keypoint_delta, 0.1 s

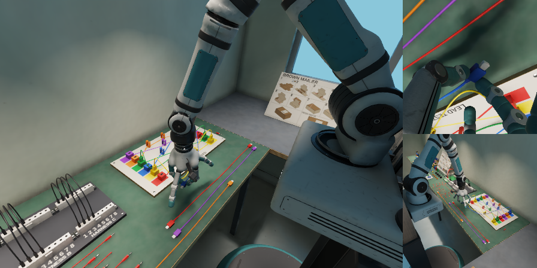R -21 534 527, 6 100 4, -81 2 59, 42, tips 0 -14 147, 110 -36 130, 7 14 148, -34 47 147, -112 -36 129. Base. Camera 1367, 4 54 84, 100 -7 0

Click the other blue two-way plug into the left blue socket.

R509460510485500507511499492t500503499i501500499m498496498r500500500l500500500
